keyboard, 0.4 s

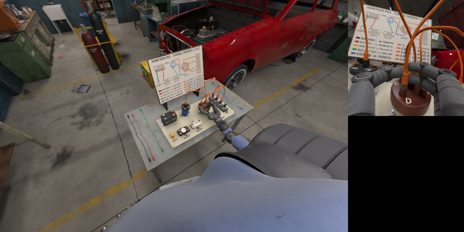R 268 739 712, -44 -8 90, 90 -10 43, 5, tips 0 -16 157, 15 10 159, -15 13 159. Base. Camera 1724, 0 79 61, 100 0 0

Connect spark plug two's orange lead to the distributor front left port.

> f6 s1 x5
